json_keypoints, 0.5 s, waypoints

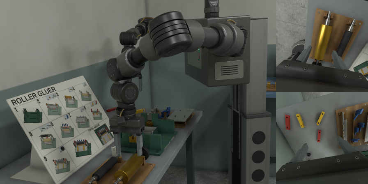R 388 -401 162, 1 0 -100, -88 47 -1, 98. L 471 347 101, 0 0 -100, 88 -47 0, 68. Base. Camera 526 1366 527, -9 -97 -21, -99 11 -7
{"right": {"points": [387.8, -400.2, 282.0, 440.5, -428.3, 162.4, 336.5, -373.1, 161.6]}, "left": {"points": [471.1, 347.1, 221.2, 509.7, 326.3, 101.1, 432.1, 368.1, 101.3]}, "base": [0.0, 0.0, 0.000]}

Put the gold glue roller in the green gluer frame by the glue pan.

{"right": {"points": [388.0, -399.6, 282.0, 440.7, -427.9, 162.5, 336.8, -372.7, 161.6]}, "left": {"points": [468.8, 345.0, 164.3, 508.2, 324.5, 44.4, 430.5, 366.2, 44.2]}, "base": [0.1, 0.0, 0.000]}
